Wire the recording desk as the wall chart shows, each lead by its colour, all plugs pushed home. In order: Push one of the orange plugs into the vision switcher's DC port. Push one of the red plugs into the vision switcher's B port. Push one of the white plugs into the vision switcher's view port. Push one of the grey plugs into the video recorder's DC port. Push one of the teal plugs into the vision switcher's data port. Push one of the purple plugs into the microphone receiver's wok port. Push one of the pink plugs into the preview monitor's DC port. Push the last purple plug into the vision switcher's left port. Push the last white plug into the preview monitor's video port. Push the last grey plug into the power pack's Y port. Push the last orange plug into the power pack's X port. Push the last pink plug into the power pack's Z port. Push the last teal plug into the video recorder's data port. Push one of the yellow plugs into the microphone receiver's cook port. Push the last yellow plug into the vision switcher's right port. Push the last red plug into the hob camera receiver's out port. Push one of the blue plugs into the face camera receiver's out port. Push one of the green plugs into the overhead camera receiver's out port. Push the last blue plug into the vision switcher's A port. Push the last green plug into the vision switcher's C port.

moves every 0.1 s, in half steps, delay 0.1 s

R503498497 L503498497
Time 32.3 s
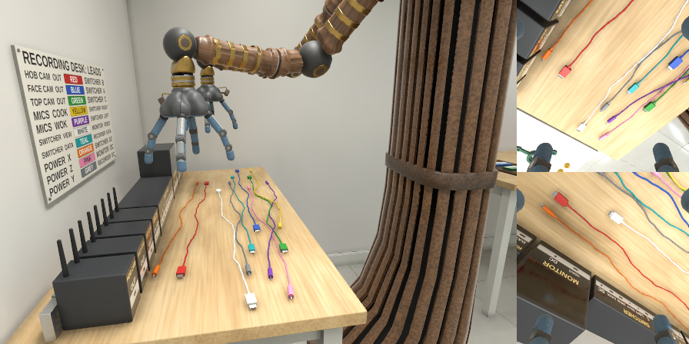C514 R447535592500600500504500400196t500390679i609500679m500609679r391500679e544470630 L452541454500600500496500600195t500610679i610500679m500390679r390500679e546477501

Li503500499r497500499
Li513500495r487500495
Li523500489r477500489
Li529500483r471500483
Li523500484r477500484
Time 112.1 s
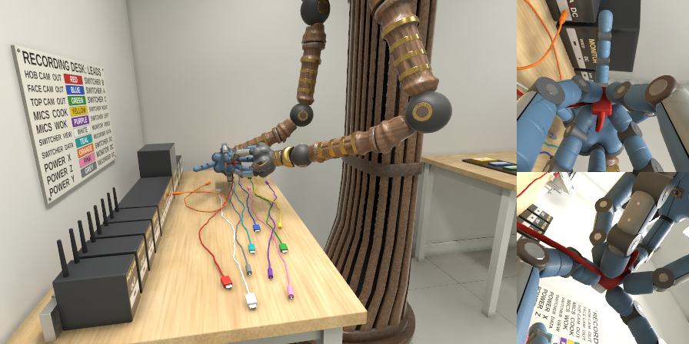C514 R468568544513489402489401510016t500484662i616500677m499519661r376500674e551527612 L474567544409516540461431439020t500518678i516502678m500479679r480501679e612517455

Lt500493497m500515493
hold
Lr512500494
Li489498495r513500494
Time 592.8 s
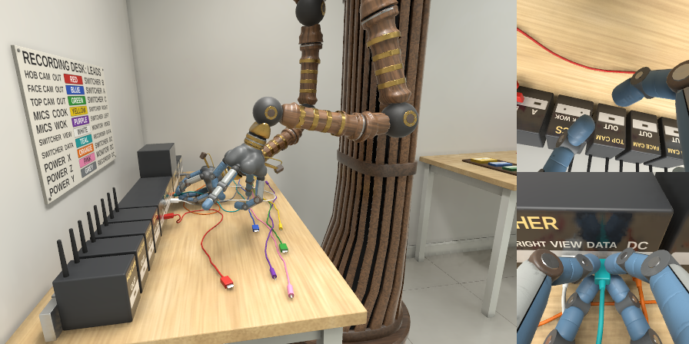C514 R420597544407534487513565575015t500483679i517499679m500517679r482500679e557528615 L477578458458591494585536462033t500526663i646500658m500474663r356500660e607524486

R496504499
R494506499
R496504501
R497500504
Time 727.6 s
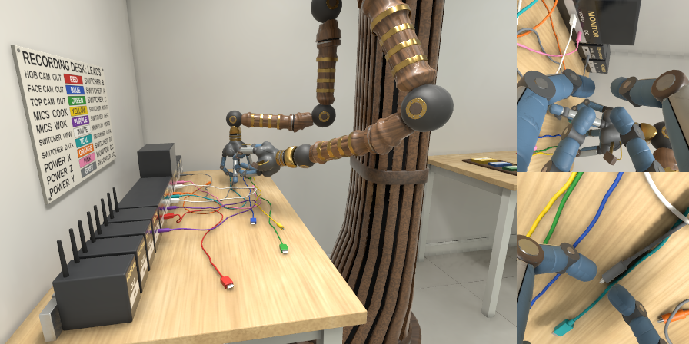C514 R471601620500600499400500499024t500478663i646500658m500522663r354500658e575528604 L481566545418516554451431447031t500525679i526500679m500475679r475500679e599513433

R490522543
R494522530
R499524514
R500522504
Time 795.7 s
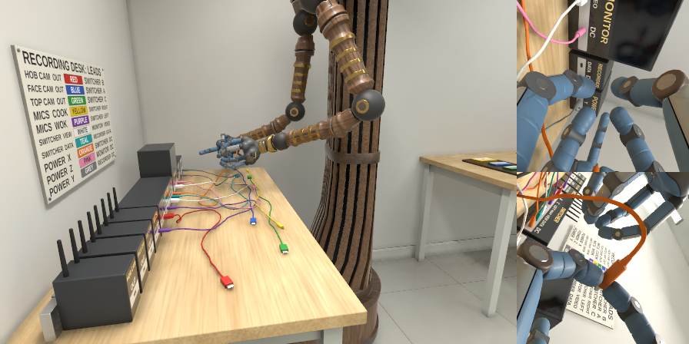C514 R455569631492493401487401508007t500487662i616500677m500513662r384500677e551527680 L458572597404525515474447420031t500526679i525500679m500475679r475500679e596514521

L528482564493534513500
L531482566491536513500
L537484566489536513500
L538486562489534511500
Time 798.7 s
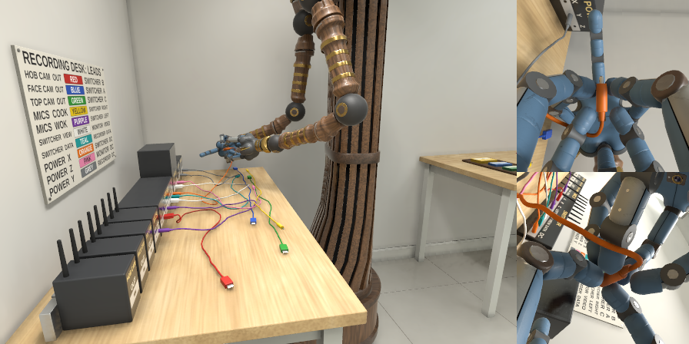C514 R455569630492493401479403508007t500487662i615500677m499513662r385500677e552527680 L462568630418515556451431447029t500524679i524500679m500476679r476500679e579517516

Ri506500497r494500497 Lt500494500i495500500m500506500r505500500
Ri505500498r495500498 Lt500494500i499500500m500500499r505500500
Lt500494500r501500500
Lt500494499m500499499r500500499
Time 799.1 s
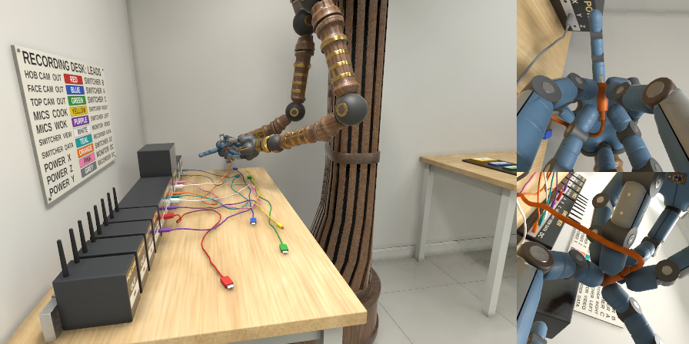C514 R455569630492493401479403508007t500487662i622500674m499513662r379500674e552527680 L462568630418515556451431447018t500516679i521500680m500479679r480500680e580517516

Ri501500499r499500499 Lt500494499i500500499
Lt500495500
Lt500496500
Lt500499499i497500499m500502499r502500499
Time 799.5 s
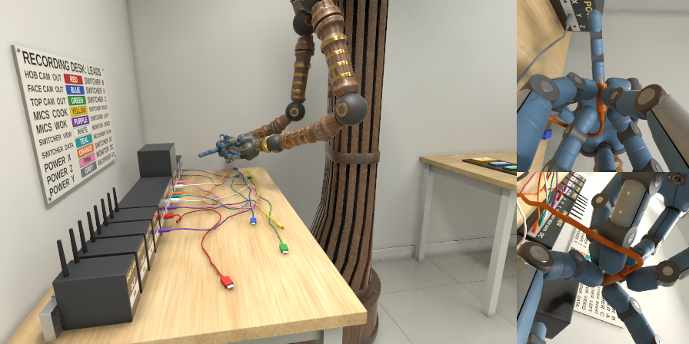C514 R455569630492493401479403508007t500487662i623500673m499513662r378500673e552527680 L462568630418515555451431447013t500510679i522500679m500477679r480500679e580517516

Lt500496497i492500497m500508497r507500497
Lt500495497i491500496m500509496r509500496
Lt500496498i494500497
hold
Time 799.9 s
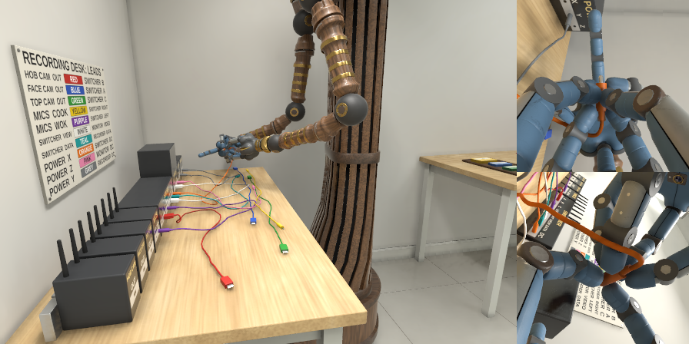C514 R455569630492493401479403508007t500487662i623500673m499513662r377500673e552527680 L462568630418515555451431447009t500508678i515500676m501479678r483500678e580517516

Li497500499
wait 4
Lt500498499i498500499m499507497r505499498
Lt500504500i501500501m499504499r501499500
Lt500510501i504500502m499501500r498499501
Lt500512501i505500502m499500500r497499501
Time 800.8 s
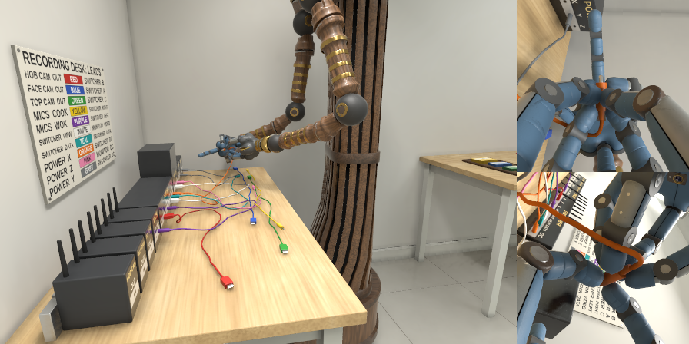C514 R455569630492493401479403508007t500487662i623500673m499513662r377500673e552527680 L462568630418515556451431447011t500510678i516500677m501479679r483501678e580517516

Lr497499501
Lm499501500
Lr498499500
Lm499502500r499500500
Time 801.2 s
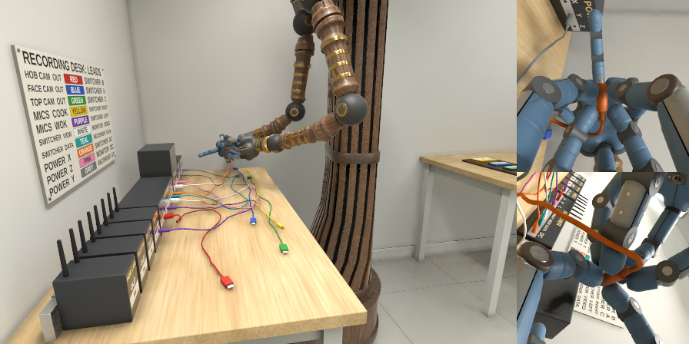C514 R455569630492493401479403508007t500487662i623500673m499513662r377500673e552527680 L462568630418515556451431447022t500520679i520500679m500478679r480500679e579517516

L500498504r501500500
L499500508m500502499r501500500
Rm501495496 L499500508t500495500i495500500r505500500
Ri498500501m501493495r502500501 Lm500501499r501500499
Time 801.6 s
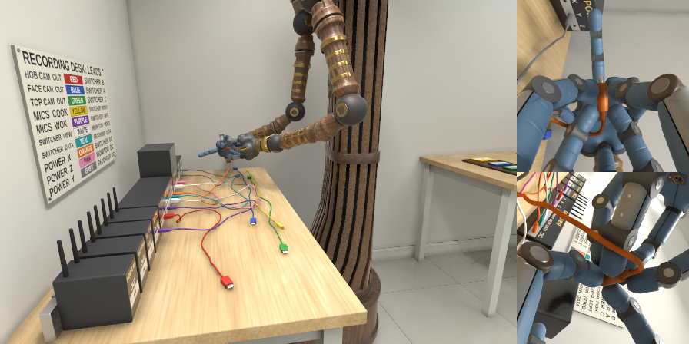C514 R455569631492493401479403508007t500487662i623500673m499514662r377500673e552527680 L462568631418515555451431447022t500520679i519500678m500479679r479500679e579517516

Rt500503499i495500503m501492495r504500502 Lt500495500
Rt500503498i494500503m501492494r505500503 Lt500495500i496500501
Rt500504497m501491493r505500503 Lt500495500i501500501r500499500
Rt500505497i497500501m501489492 Lt500495500r500499500
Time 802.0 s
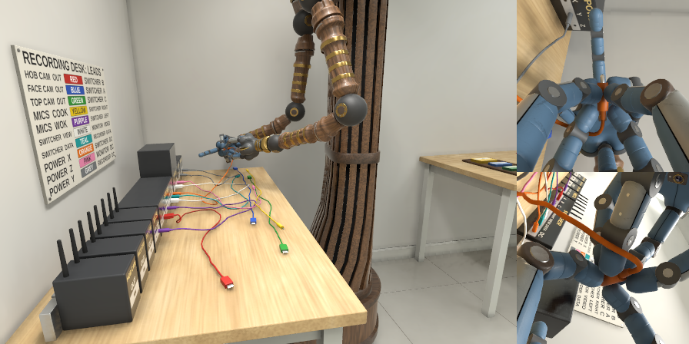C514 R455569631492493401479403508006t500488662i619500676m500513662r381500675e552527680 L462568631418515555451431447015t500514679i514500679m500479679r480501679e580518517

Ri498500501 Lt500498498i496500498m500504498r503500498
Lt500495496i491500496m500509496r509500496
Rr501500500 Lm500510496
Lt500495498i491500496
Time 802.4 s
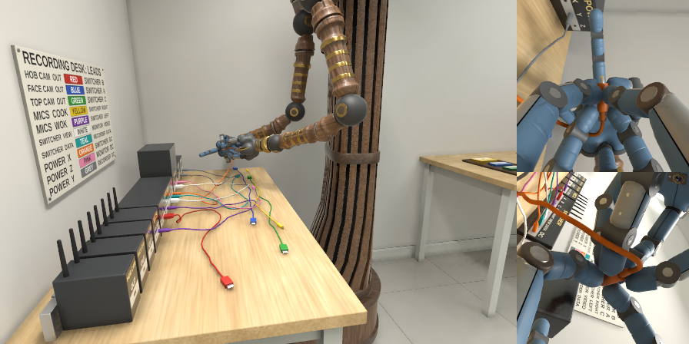C514 R455569631492493401479403508006t500488662i616500677m500513662r384500677e552527680 L462568631418515555451431447012t500512678i514500679m500480679r481500678e580518517

hold
hold
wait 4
Rt500502498m500494496
Rt500499500m500499500
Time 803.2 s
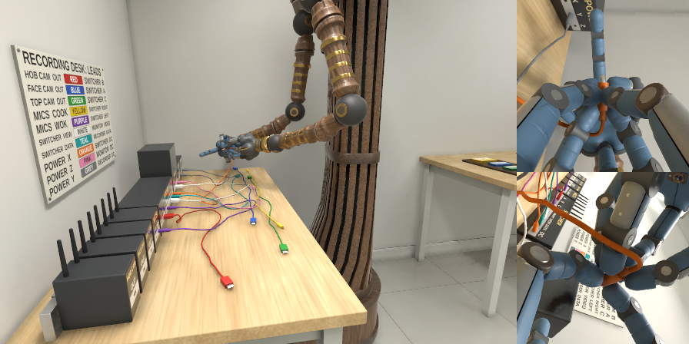C514 R455569631492493401479403508006t500488662i616500677m500513662r384500677e552527680 L462568631418515555451431447010t500510678i513499679m501481679r482501678e580518517

Rm500501500
Rt500498500m500502500
Rt500498500m501503500
Rt500497500m501503500
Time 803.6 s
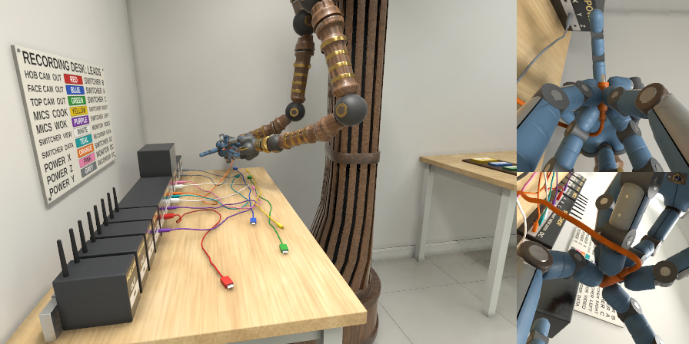C514 R455569631492493401479403508009t500486662i616500677m499515662r384500677e552527680 L462568631418515555451431447010t500511678i512499678m501481679r482501678e579518517

Rt500491501i512500494m501508501r487500494
Ri520500489m501509501r483500491
Ri520500488m501507501r483500490
Rt500499500i516500489m500502500r484500489 Lt500496498i493502496r504499498
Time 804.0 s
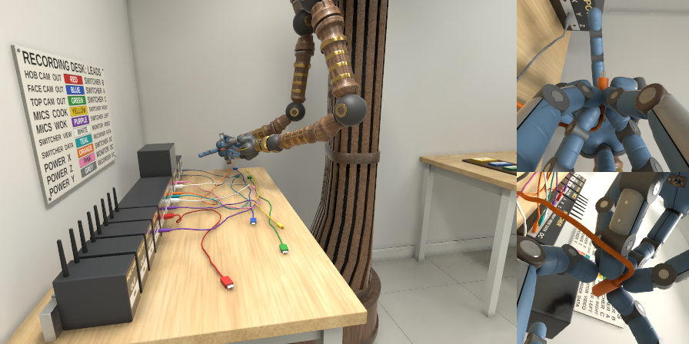C514 R455569630492493401479403508024t500478663i626500672m500522663r374500672e552527680 L462568631418515555451431447005t500509678i511498678m500485677r485501677e579518517

Ri511500491m500499500r487500490 Lt500496497i491502495m500505497r505500497
Ri508500494r490500492 Lt500497501i497502501m501500502r500500502
R503498508500502500500t500496500m500502500r494500495
R503500522500506500500 Li495502500m501501502r501500502
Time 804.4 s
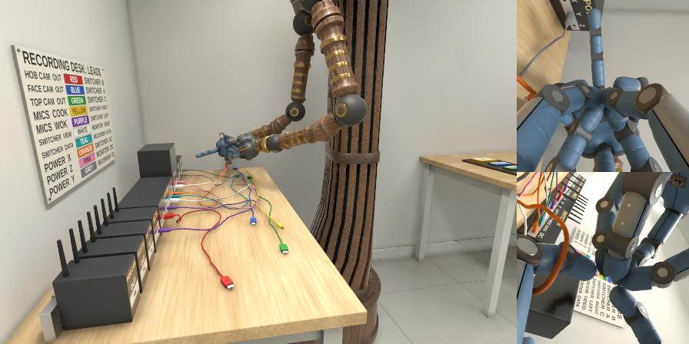C514 R455569631492493401479403508027t500477663i644500659m500524663r357500659e552527680 L462568631418515555451431447004t500509679i512498680m499486678r485500678e579518517

R506502532500516500500t500496500i501500499 Lm501504500r504500500
R508502532500526502500t500498500i501500499 Lm500505500r505500500
R507500520500522500500 Lm500506500r506500500
R504498506498510500500 Lm501506499r507500499
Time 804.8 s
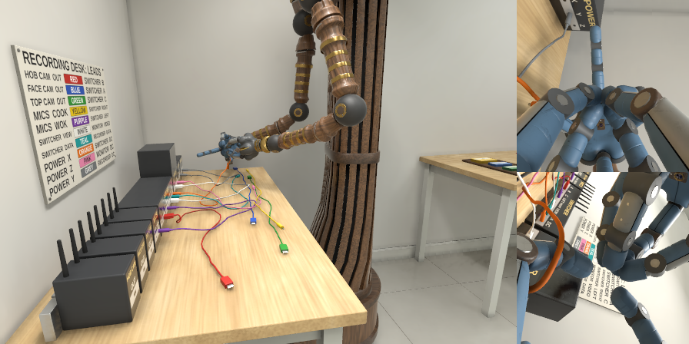C514 R455569636481494402480403510034t500472663i645500658m500526663r354500658e559528682 L461568631418515555451431447003t500510680i511499681m499487680r486500680e579518517

Li494501498m501507499r508500499
Lt500493496i490500495m501507495r508500495
Rt500501500 Lm500508495
Lr507499495
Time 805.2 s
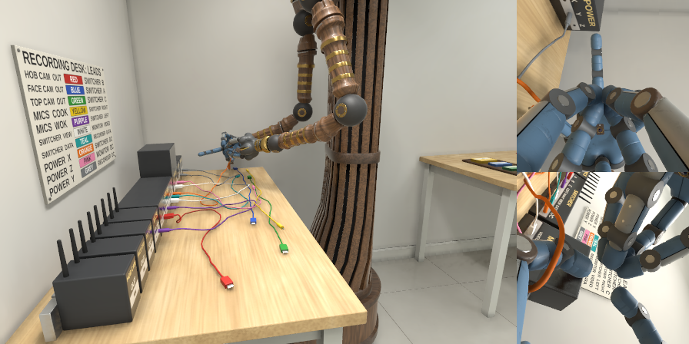C514 R456569637477493403481403512034t500472663i646500658m500526663r354500658e562528682 L462568631418515555451431447002t500510681i511499682m499489681r488500681e579518517

hold
Rt500501500 Lt500494497
Rt500501500 Li491500495
Rm500501500 L504498498t500495497i492500495m500507496
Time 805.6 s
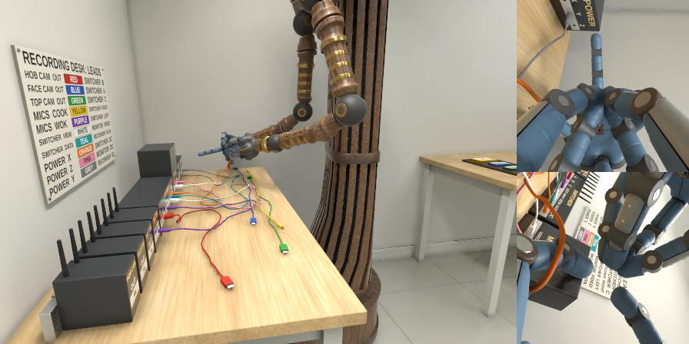C514 R456569637477493403481403512033t500473663i646500658m500526663r354500658e562528682 L462568631418515555451431447001t500509680i511499681m499489680r487500680e579518517

L514496493t500501498i499500497m500501498r502499498
L523496486t500512499i509500498m500491498r492499498
L533494478t500515500i515499499m500486499r487499499
R502498500502500498500t500497500m500503500 L536492471t500514500i514499500m500487500
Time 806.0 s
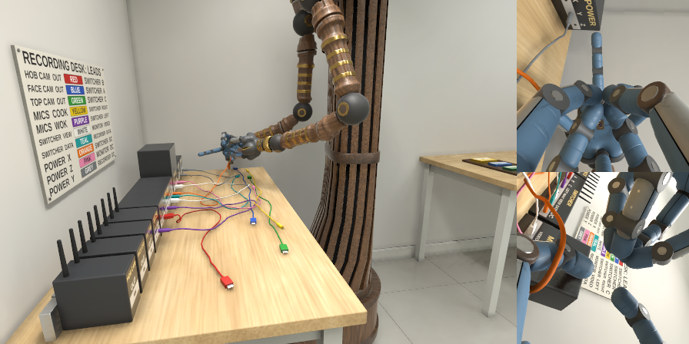C514 R456569637477493403481403512034t500474663i646500658m500527663r354500658e562528682 L466567628418515555451431447017t500519679i517499679m499483678r482499678e581516513

R500500500508504493500t500496500 L537488457
R498502500511510489500t500496500 L534486442i504501500
R498504502517512483500t500497500 L529484422i501501500m501499500
R498506502521516479500 L524482406r500501500
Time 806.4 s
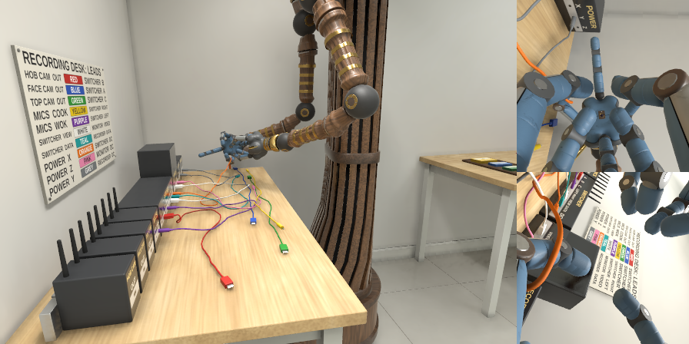C514 R455570637472500404475403507041t500469663i646500657m500529663r354500658e566528683 L472565618418516555451431447032t500526679i526498679m499474679r474499679e584511505

R496504502522518476500 L521482400t500499500
R494504502522516476500t500501500 L521482400
R492504503522516476500 L521482402i499501500
R494504502523518478500 L520482408
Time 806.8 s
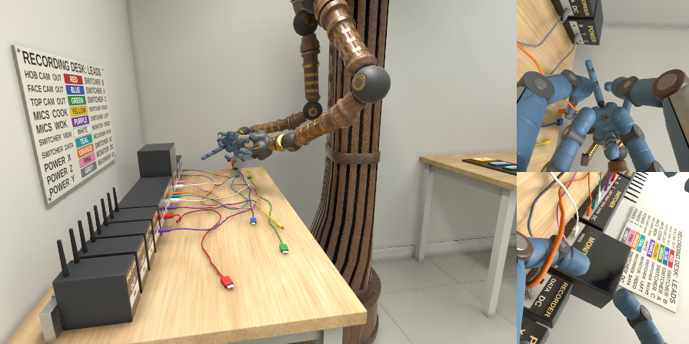C514 R453572637463522410458409495042t500469663i646500657m500530663r354500658e576527685 L477561596418516556451431447032t500526679i526499679m500474679r474500679e584497486

R496504502523518478500 L517486429
R494504502523516478500t500501500 L513490453
R494504502522516476500 L506496478
R494504502520516477500
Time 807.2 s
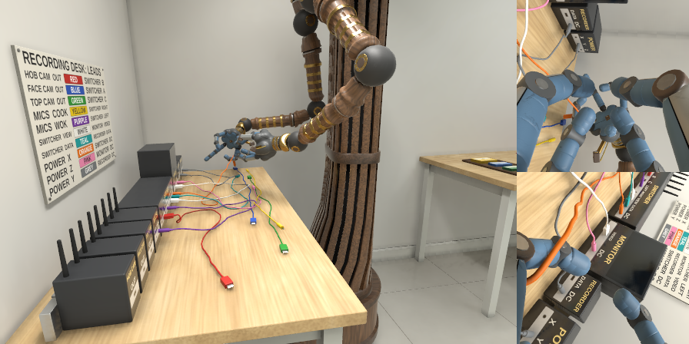C514 R451575638458547422440422486040t500470663i646500657m500530663r354500658e583526687 L480558582418515556451431447031t500525679i526500679m500474679r474500679e581485473

R492504503521516479500
R492504503523516478500 L502498504
R492504503524516476500
R494506500522516476500
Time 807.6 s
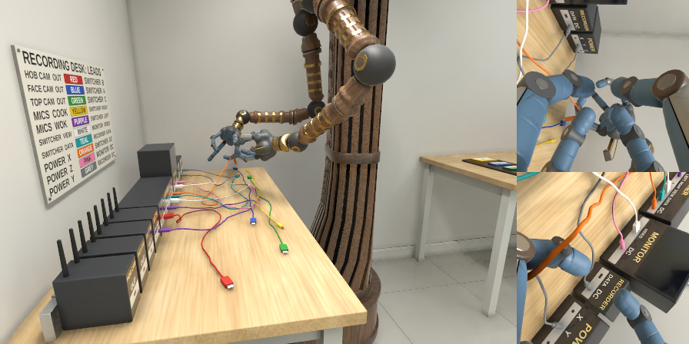C514 R449576639459563434427434483040t500470663i646500657m500530663r354500658e583526687 L480558582418515556451431447031t500525679i526500679m500474679r474500679e581485473

R492506501522516476500
R492506501522516476500
R492504501522516476500
R492506501524516476500
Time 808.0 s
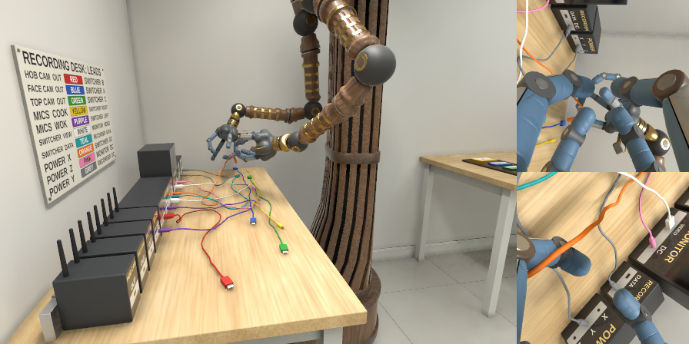C514 R447579639464579451414451483040t500470663i646500657m500530663r354500658e577527685 L480558582418515555451431447031t500525679i526500679m500474679r474500679e581485473

R490504501524516476500
R492506501522516476500
R492506501522516476500
R492506501522514476500
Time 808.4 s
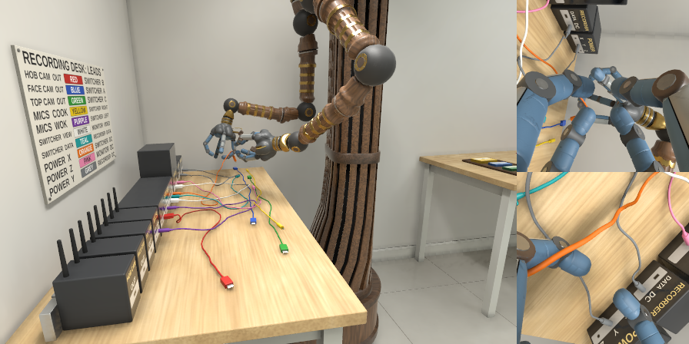C514 R445581640474592470406469488040t500470663i646500657m500530663r354500658e567528681 L480558582418515555451431447031t500525679i526500679m500474679r474500679e581485473

R492506501522514476500
R492508501522516476500
R490508501522516476500
R490506501522514476500
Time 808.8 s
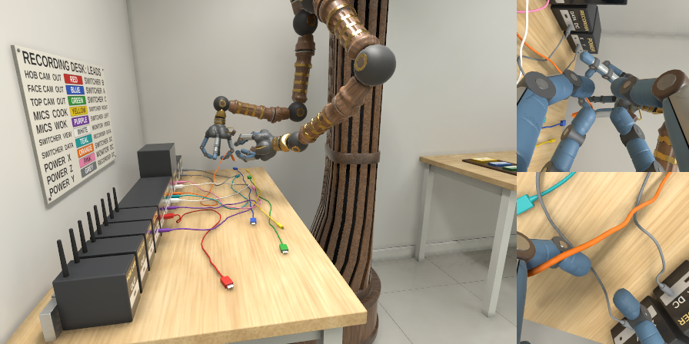C514 R443583640488599488401488496040t500470663i646500657m500530663r354500658e554527675 L480558582418515555451431447031t500525679i526500679m500474679r474500679e581485473

R494504500519512481500
R496502500511508487500
R500500502506504494500
hold
